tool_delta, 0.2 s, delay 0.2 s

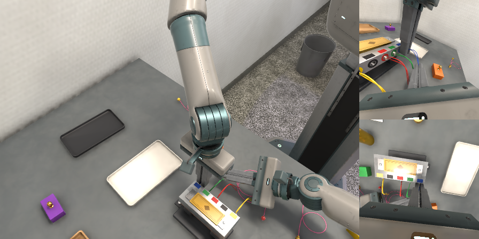R 65 714 369, 1 100 1, -73 0 69, 4. L 114 746 412, -83 37 41, 24 -44 87, 0. Base. Camera 797, 0 77 63, 100 0 0

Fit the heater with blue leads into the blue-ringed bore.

R502500500500501500503 L501498485500500500533
